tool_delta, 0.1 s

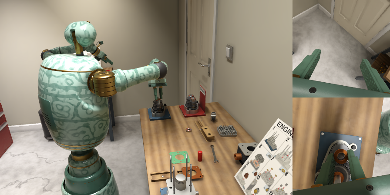R 48 558 1392, 3 94 -35, -90 -13 -41, 26. L -315 385 1751, 55 72 43, 61 1 -79, 79. Base. Camera 691, -2 37 93, 100 6 0

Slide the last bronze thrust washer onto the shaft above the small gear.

R498499506500500500474 B500500500
